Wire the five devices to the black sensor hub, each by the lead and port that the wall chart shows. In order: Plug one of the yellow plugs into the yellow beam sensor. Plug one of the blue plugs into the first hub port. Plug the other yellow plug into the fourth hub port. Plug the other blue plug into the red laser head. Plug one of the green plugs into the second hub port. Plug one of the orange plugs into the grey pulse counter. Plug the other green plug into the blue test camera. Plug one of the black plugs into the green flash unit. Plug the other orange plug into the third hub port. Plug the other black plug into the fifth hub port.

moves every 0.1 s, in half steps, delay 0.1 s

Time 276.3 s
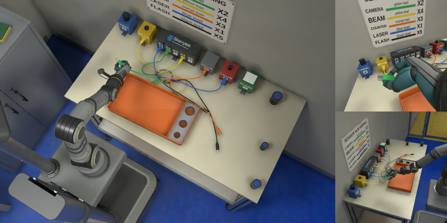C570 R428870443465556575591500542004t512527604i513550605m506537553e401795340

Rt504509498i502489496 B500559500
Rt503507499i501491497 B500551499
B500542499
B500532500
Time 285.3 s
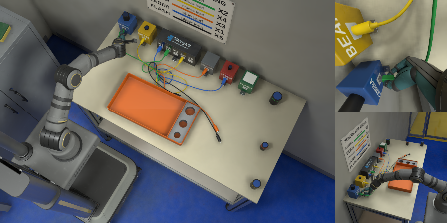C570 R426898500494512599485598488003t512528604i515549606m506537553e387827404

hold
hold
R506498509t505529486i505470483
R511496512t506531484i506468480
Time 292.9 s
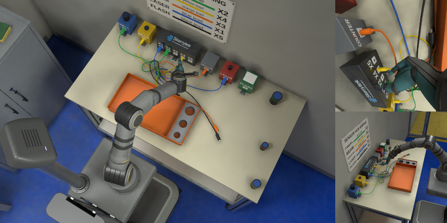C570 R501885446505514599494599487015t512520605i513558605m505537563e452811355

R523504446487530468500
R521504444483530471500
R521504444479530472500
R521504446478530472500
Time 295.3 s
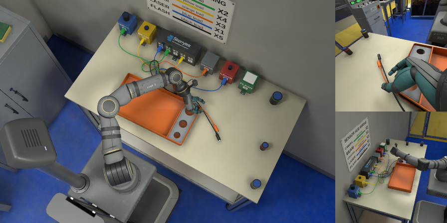C570 R527889391577564500471535411015t512520605i513558605m505537563e430844376

R527502455476532522500
R527502455476532522500
R527504455478534523500
R527508455481534525500
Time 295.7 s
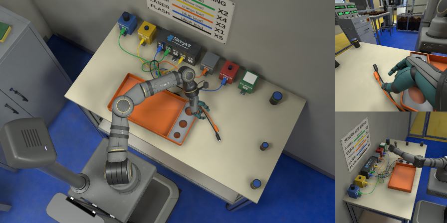C570 R530889383567571479453519414015t512520605i513558605m505537563e441846377

R529510455483532524500
R530518448486528521500
R531526444489520517500
R526536443494512510500
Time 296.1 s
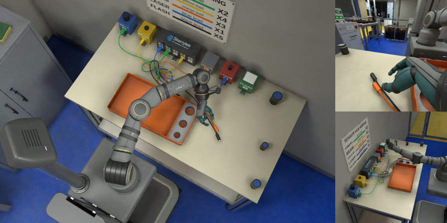C570 R535892373550576459435502424015t512520605i513558605m505537563e460851374

R522536450
R513526466
R507514484
hold
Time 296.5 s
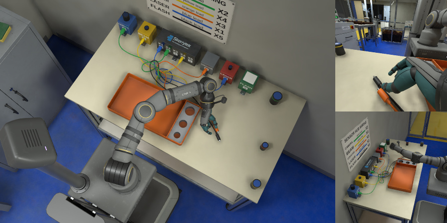C570 R538897367548576457433500425015t512520605i513558605m505537563e462853373

hold
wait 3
R515508486
R527516474500502500500
R532524470
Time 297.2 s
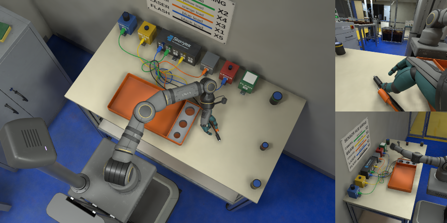C570 R539898366548576457434500425015t512520605i513558605m505537563e464854373

R525526476
R517530484
R510530490
R505522495
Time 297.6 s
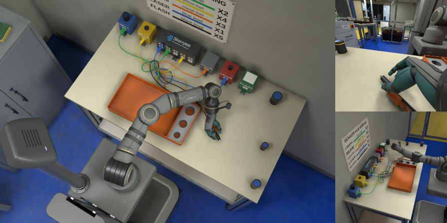C570 R543902362548576456433500426015t512520605i513558605m505537563e467856372

hold
R502504498
Rt500504500i500497500
Rt499506500i500495500
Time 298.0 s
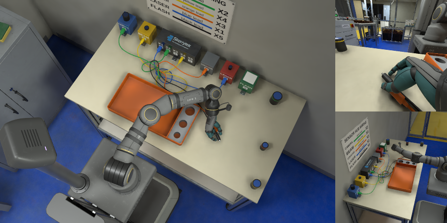C570 R544905362548576457433500426015t513520605i513558605m505537563e467857371

Ri500495500
Rt499506500i500495500
Rt499506500i500495500
Rt499506499i501494500
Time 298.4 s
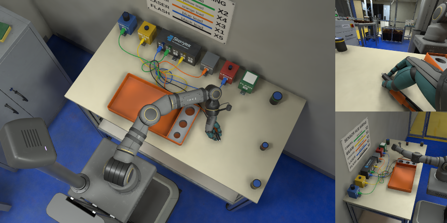C570 R544905361548576456433500426007t514526605i513553606m505536563e467857371

Rt499506498i501494498
Rt500513495i502486495m500500498
Rt501521491i503479490m500500497
Rt502523490i504479490
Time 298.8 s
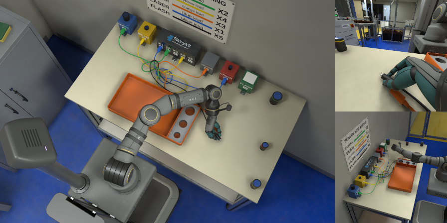C570 R544905361548576457433500426003t514528604i514551605m505537562e467857371

R500498500i501478490m500500497
R500478500i499479490m500500497
R500458500t503521491
R500444500t503515495i501484494m500500497
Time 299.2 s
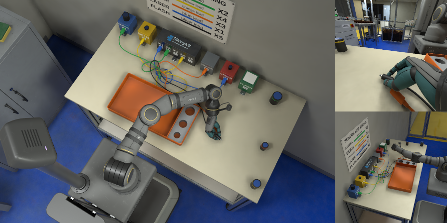C570 R544902361548576457433500426002t512529604i513551605m505537558e467856371

R500446500t503509497i502491497
R500464500m500500498
Ri501490497m500500498
Rm500500498
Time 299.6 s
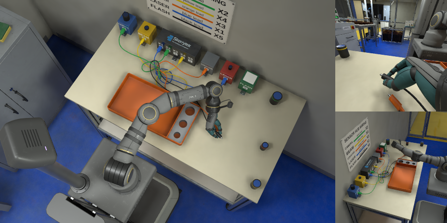C570 R544895362548576457433500426003t514529604i513551605m505537555e466853371

hold
hold
Rm500501499
hold
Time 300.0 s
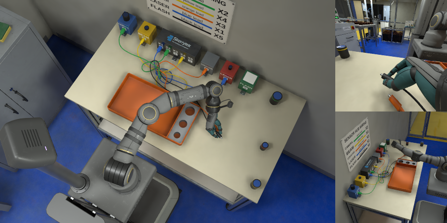C570 R544895362548576457433500426003t514529604i513552605m505538553e466853371

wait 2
R506484507500492500500
R509468514500482500500
R513460520502470502500e470484513
R513462522502462502500e456480516
R514468526500456500500
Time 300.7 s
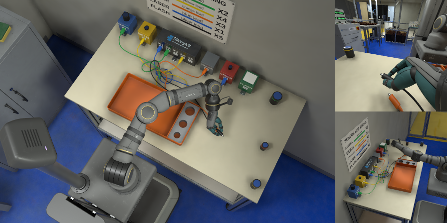C570 R545891364552577463442500419003t514529604i513552605m505538553e462850373

R516472527500454500500i502489496
R519476531500452500500t500509498
R519482531500454500500
R519486533500454500500
